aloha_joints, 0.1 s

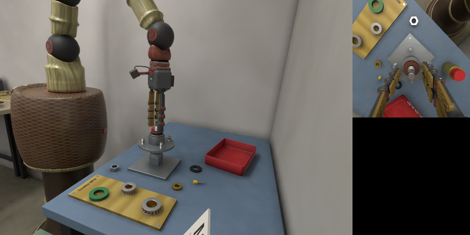R joints 33 14 32 95 0 39 -56, 480 -291 165, -1 1 -100, -39 92 1, 51. Torso joints 288. Base. Camera 522 -940 378, 3 96 -28, 100 -2 6
[0.578, 0.242, 0.560, 1.666, 0.007, 0.679, -0.979, 0.39, 0.288, 0.000, 0.000, 0.000]

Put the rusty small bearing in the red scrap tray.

[0.579, 0.253, 0.576, 1.670, 0.007, 0.639, -0.982, 0.39, 0.288, 0.000, 0.000, 0.000]
